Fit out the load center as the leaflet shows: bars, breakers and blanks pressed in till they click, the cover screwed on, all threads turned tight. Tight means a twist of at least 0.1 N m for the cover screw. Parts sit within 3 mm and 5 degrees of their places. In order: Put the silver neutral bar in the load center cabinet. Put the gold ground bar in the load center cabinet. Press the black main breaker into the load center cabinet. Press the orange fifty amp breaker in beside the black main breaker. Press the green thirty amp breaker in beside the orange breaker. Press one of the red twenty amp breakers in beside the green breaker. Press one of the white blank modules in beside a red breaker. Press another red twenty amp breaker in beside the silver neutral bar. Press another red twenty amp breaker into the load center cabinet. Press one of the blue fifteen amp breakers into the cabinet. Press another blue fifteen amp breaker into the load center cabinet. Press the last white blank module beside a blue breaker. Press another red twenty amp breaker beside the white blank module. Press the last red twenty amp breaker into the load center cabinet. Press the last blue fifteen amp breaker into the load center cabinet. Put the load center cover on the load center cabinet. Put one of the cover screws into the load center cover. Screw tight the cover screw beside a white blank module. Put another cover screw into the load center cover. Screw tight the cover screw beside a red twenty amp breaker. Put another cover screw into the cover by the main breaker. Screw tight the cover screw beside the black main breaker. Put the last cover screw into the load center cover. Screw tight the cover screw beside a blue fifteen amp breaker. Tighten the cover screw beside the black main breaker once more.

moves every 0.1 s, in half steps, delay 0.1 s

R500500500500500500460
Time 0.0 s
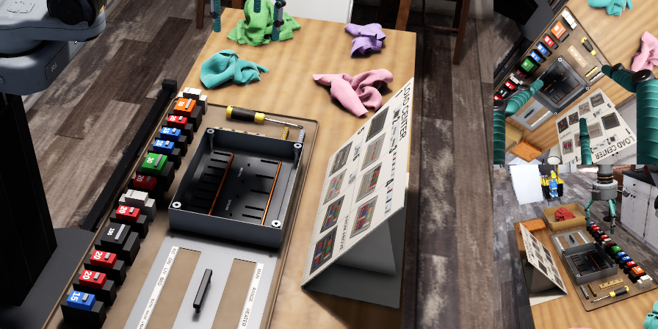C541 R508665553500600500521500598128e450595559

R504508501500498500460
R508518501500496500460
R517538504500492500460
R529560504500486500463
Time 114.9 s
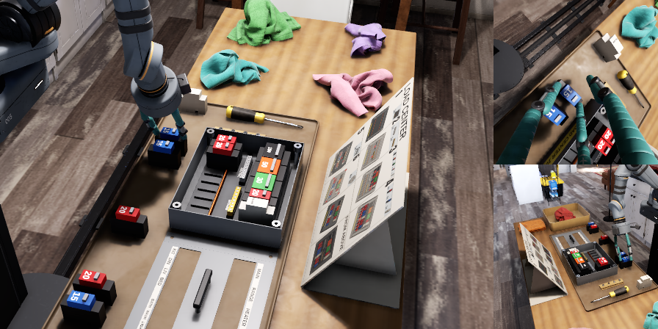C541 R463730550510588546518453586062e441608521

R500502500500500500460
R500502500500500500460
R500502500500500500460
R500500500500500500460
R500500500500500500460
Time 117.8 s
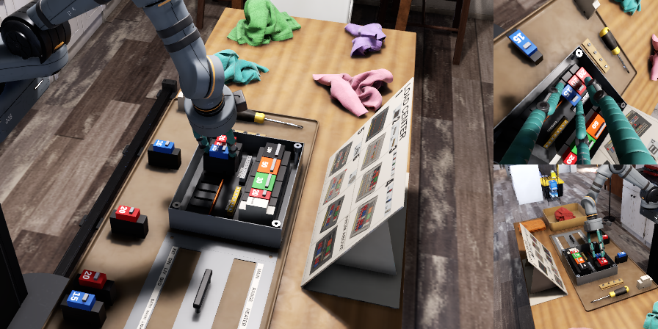C541 R494724526510588546519453586051e453611506

hold
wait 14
R498502500
R498504500500498500500
R500504502
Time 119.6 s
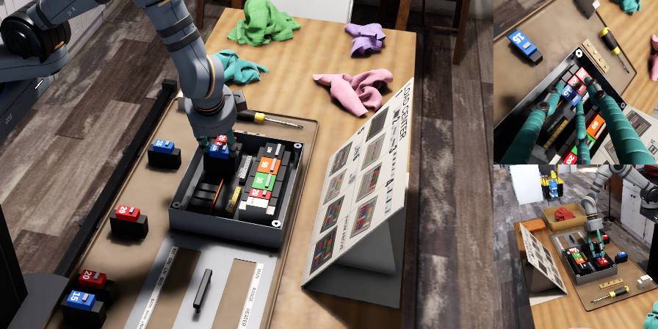C541 R494724527510588546518453586051e453612506

R500504500
R500504500
R500504500
R500504500
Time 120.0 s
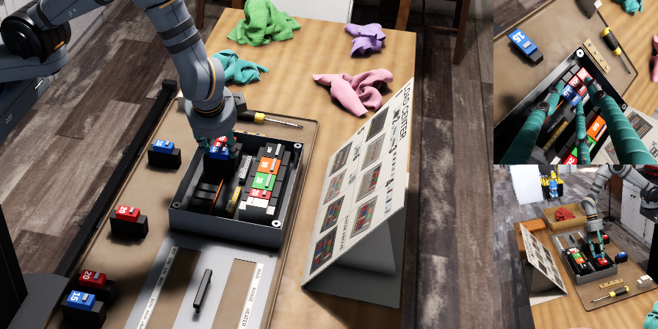C541 R494725527510588546518453586051e454612506

R500504500
hold
hold
R500500500
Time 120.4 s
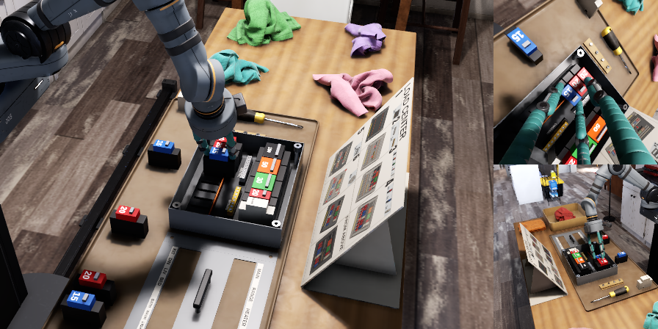C541 R494726527510588546518453586051e454613505

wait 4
R500506500
R500514500
R500516500
R500520500
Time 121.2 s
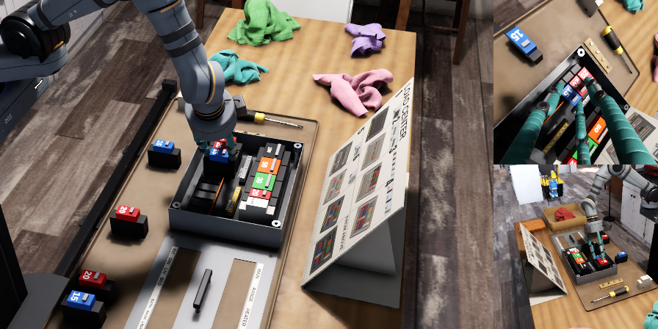C541 R494727527510588546518453586051e455614505

R500522500
R500522500
hold
hold
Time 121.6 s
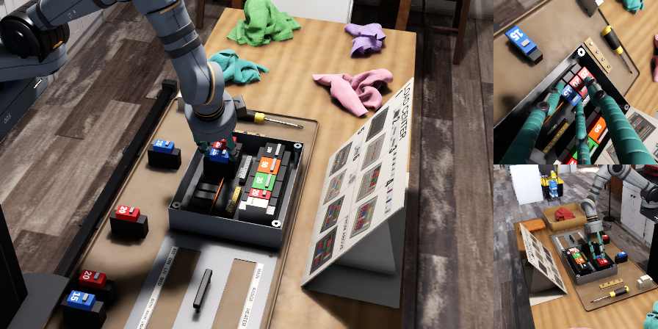C541 R494727527510588546518453586051e455614505

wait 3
R500510500
R500502500500500500514
R498500500
hold
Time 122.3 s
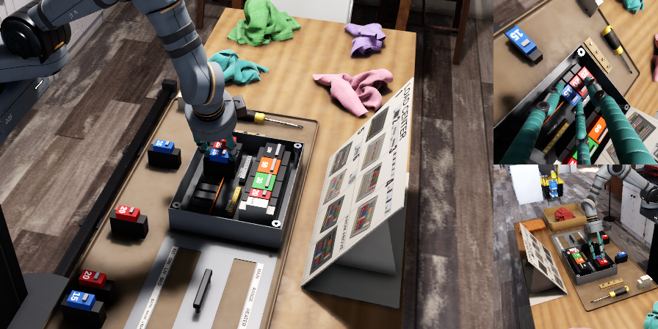C541 R494727527510588546518453586053e455614505

R500498500
hold
R500500500
hold
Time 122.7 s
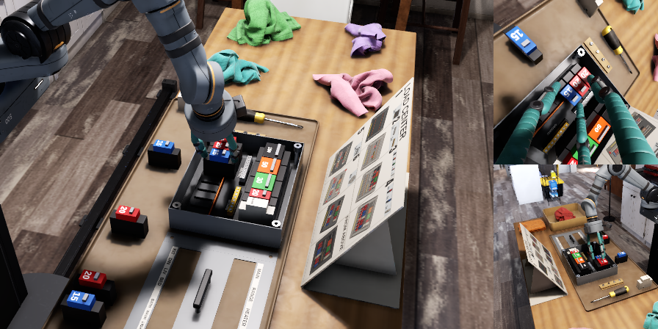C541 R494727527510588546518453586065e455614505

hold
hold
R500488500
R500472500
R500446500
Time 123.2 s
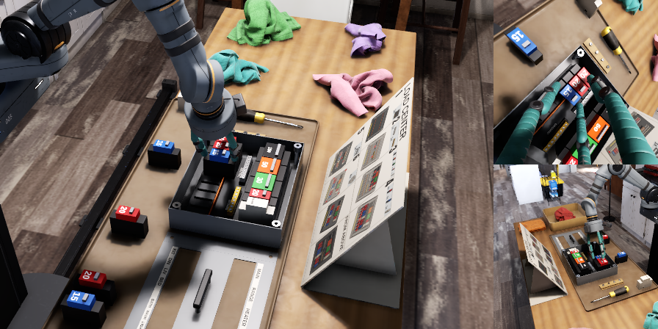C541 R494725527510588546518453586065e454613505

R498428502500500500497
R486428504
R471438508
R446460518500500502500
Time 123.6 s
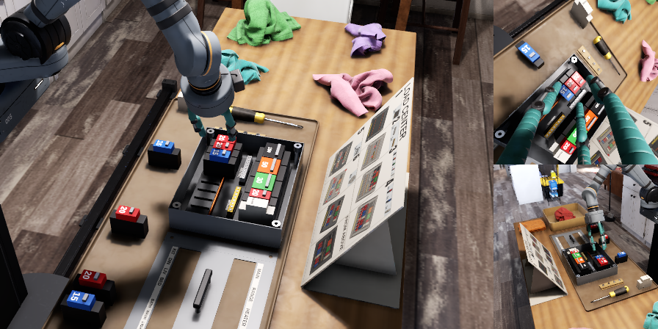C541 R492710527511588546518453586062e447604508

R423482526
R409496530
R405500530500500502500
R413504527
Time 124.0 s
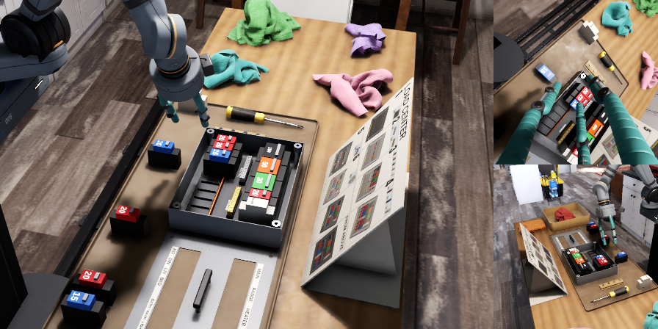C541 R472706533511588546519453586062e432594514

R427510523500500502500e463488524
R450526518e488504514
R471542510e512518500
R490550503e525528492
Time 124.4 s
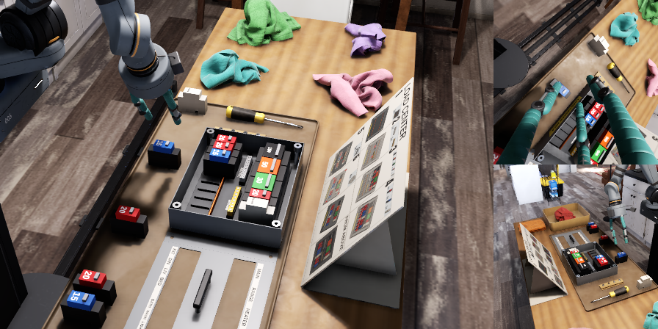C541 R461711537511588546519453586062e429595517

R498548498e525530490
R498536498
R498522500
hold
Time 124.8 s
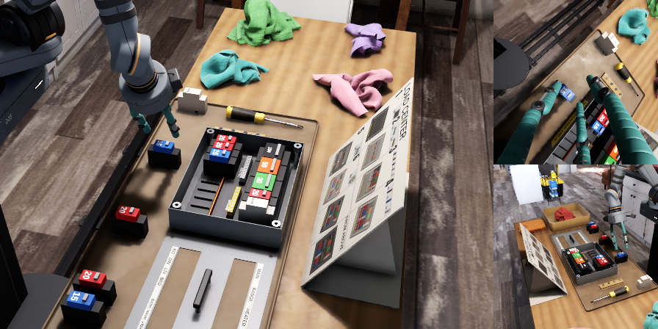C541 R460719537510588546519452586062e433599515

hold
hold
R500500500
hold
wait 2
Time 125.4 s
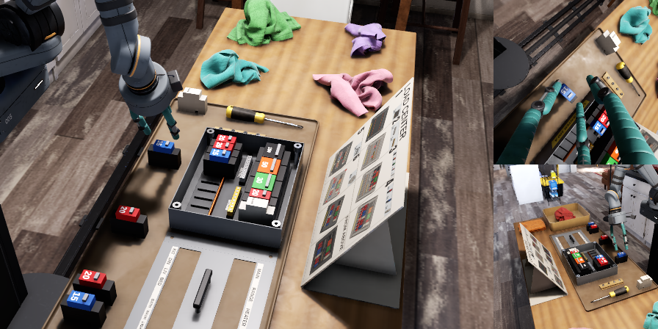C541 R460720537510588546519453586062e433600515

R500512500
R502526502500498500500
R502538502
R500540500
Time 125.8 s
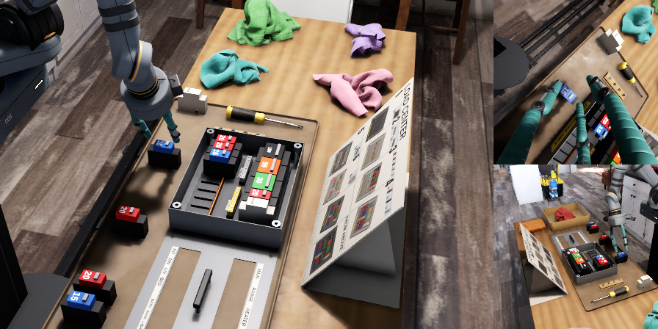C541 R461725537509588546518453586062e437604513

R500532498
R500520498
hold
R500502500
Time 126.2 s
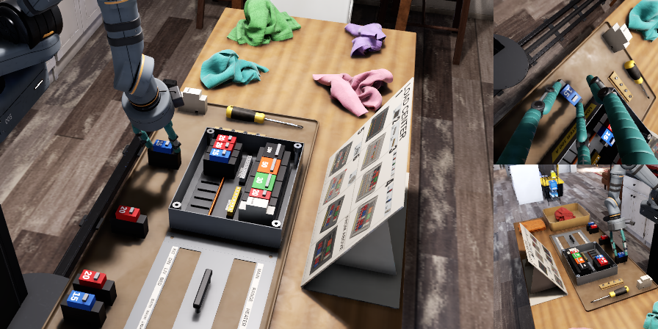C541 R460730537510588546518453586062e439608512

hold
hold
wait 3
R500500500498500500460
R500502500500500500460
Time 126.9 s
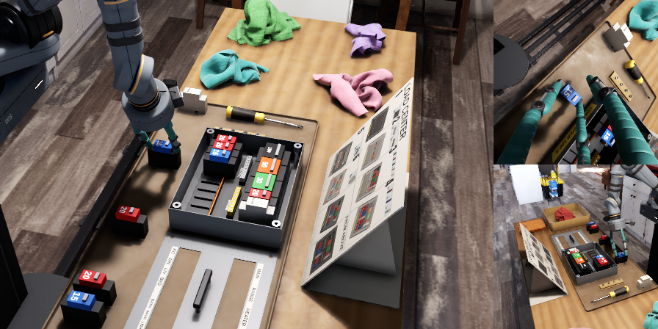C541 R460730537510588546518453586062e439608512

R500502500500500500460
hold
R500500500
R500500502500500500460
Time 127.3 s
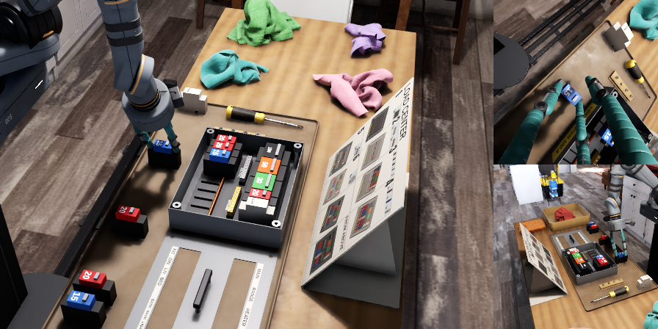C541 R460730537510588546519453586052e439608512

R500500502500500500460
R500498500500500500460
R500488500500500500460
R502470498
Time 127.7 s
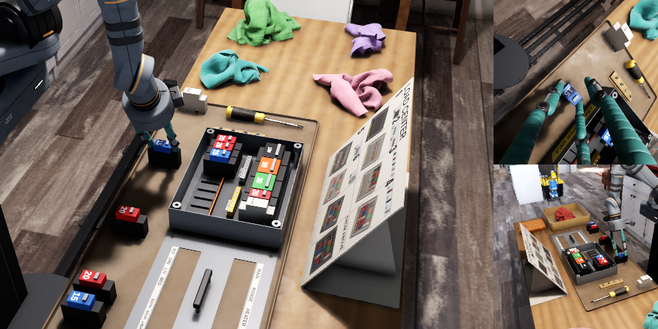C541 R461730537510588546519453586051e439608512

R507446495
R513428490
R527424478
R543426465
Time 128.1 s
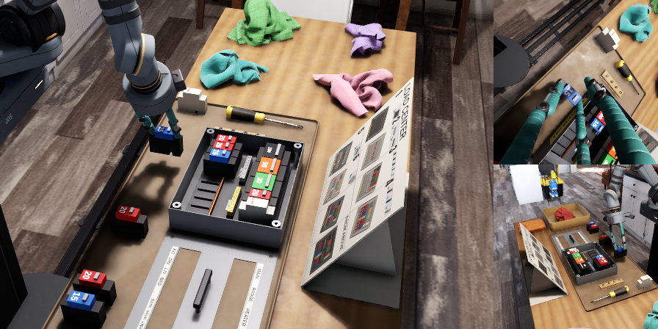C541 R464715535510589545519454587051e432597515

R562444452
R573464445
R578482442
R578496442502502498500
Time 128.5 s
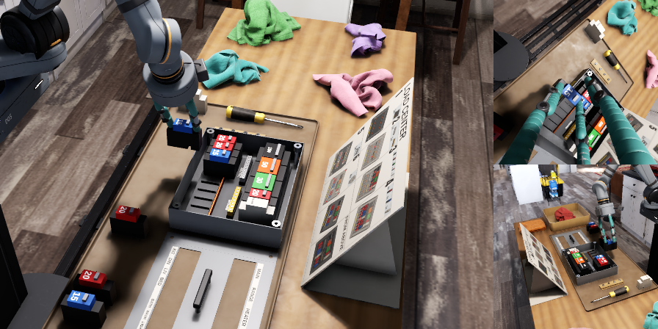C541 R478706524509589546519454587051e436598510

R568516453
R558532467
R539548490
R521558507
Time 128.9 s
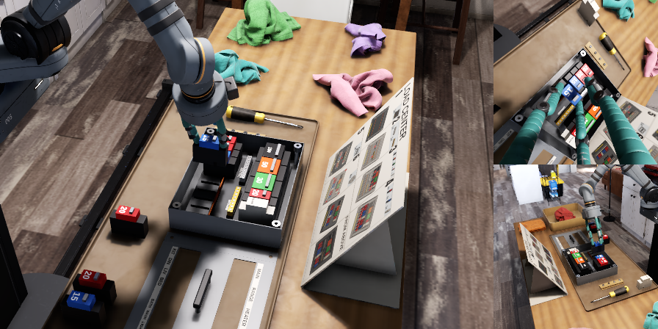C541 R490711516509588546519453586051e444604503

R510556515
R504546514
R502532512
R499518508
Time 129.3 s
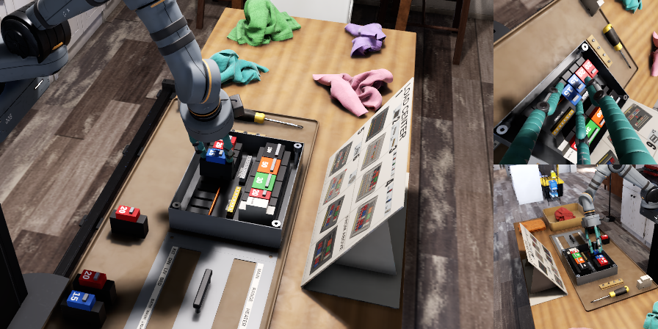C541 R492722519510588546519453586051e451611502

R498508502
hold
hold
hold
hold
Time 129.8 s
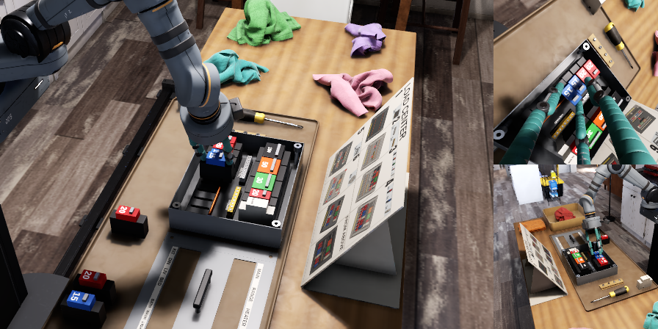C541 R492724520510588546519453586051e452612502

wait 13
R500500500
R500502500
R500504500
R500506500
R500506500
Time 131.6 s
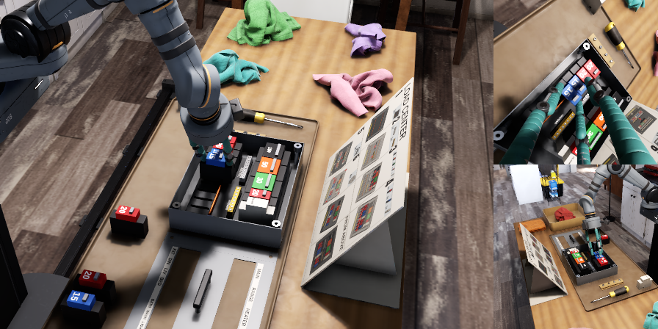C541 R492724520510588546519453586051e452613502

R500504500
R500504500
R500504500
hold
